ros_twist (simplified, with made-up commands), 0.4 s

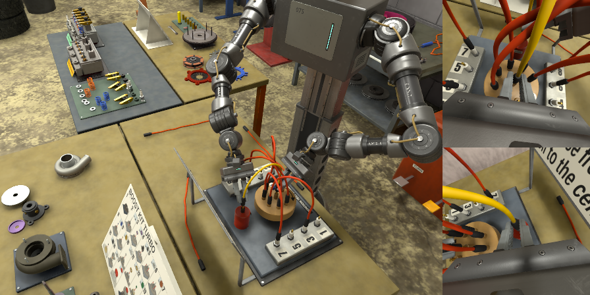R 640 143 968, 33 61 -72, 88 -47 0, 15. L 503 198 968, 67 -22 -71, -31 -95 -1, 15. Base. Camera 1221 587 1876, -53 -51 -68, -70 71 2

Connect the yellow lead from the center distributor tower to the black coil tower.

right_twist: {linear: {x: 0.000, y: 0.001, z: -0.045}, angular: {x: 0.00, y: 0.00, z: 0.00}}
right_gripper: {position: 0.000}
left_twist: {linear: {x: -0.001, y: 0.000, z: -0.044}, angular: {x: 0.00, y: 0.00, z: 0.00}}
left_gripper: {position: 0.000}
cmd_vel: {linear: {x: 0.000, y: 0.000}, angular: {z: 0.000}}
